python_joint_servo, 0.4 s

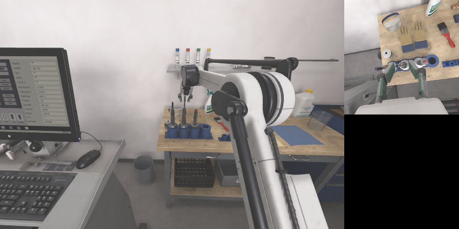R joints -10 45 96 -5 60 12, 966 150 312, 50 2 -87, -1 -100 -3, 40. Torso joints 380. Base. Camera 71 204 683, 88 3 -48, 4 -100 0
arm.servo_j([-0.177, 0.778, 1.680, -0.079, 1.052, 0.215])
arm.gripper.move(0.040)
torso.move(0.380)
base.move(0.000, 0.000, 0.000)

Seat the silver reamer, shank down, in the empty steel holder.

arm.servo_j([-0.180, 0.741, 1.676, -0.081, 1.053, 0.218])
